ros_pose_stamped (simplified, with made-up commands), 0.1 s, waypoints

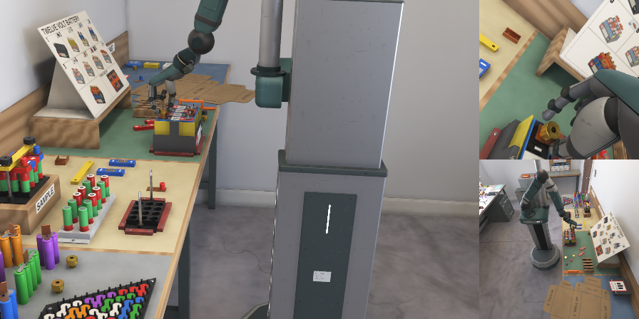R 144 478 954, 1 0 -100, 19 98 0, 7, tips 1 31 124, 29 60 126, 6 45 70. Base. Camera -1415 192 1431, 93 3 -37, 5 -100 4
pose: {position: {x: 0.1438, y: 0.4779, z: 0.9538}, orientation: {x: 0.096, y: 0.995, z: -0.001, w: 0.005}}
gripper: {position: 0.0068}
thumb: {thumb_x: 0.0011, thumb_y: 0.0310, thumb_z: 0.1243}
index: {index_x: 0.0295, index_y: 0.0603, index_z: 0.1259}
middle: {middle_x: 0.0062, middle_y: 0.0453, middle_z: 0.0700}
base: {forward: 0.0000, left: 0.0000, turn_left: 0.000}

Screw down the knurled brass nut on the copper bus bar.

pose: {position: {x: 0.1438, y: 0.4774, z: 0.9544}, orientation: {x: 0.095, y: 0.996, z: -0.003, w: 0.001}}
gripper: {position: 0.0000}
thumb: {thumb_x: 0.0111, thumb_y: 0.0430, thumb_z: 0.1238}
index: {index_x: 0.0235, index_y: 0.0474, index_z: 0.1229}
middle: {middle_x: 0.0062, middle_y: 0.0452, middle_z: 0.0692}
base: {forward: -0.0007, left: 0.0000, turn_left: -0.001}
